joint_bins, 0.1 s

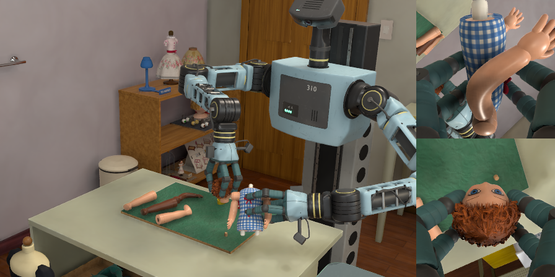R joints 95 13 -95 84 90 -77 -4, 504 37 131, 14 13 -98, 25 96 17, 38, tips 19 -26 129, 19 29 130, -19 30 131, -19 -28 131. L joints 24 60 -30 95 139 -37 149, 573 210 163, 55 -82 -15, 67 33 66, 29, tips 19 22 130, 19 -22 131, -19 -20 130, -19 26 130. Torso joints 496. Base. Camera 1448 972 733, -65 -69 -32, -73 68 2

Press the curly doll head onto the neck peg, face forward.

130 134 128 135 127 129 145 54 128 128 128 128 128 128 128 128 128 128 128 128 125 128 127 133 127 133 128 31 128 128 128 128 128 128 128 128 128 128 128 128 128 128 128 128
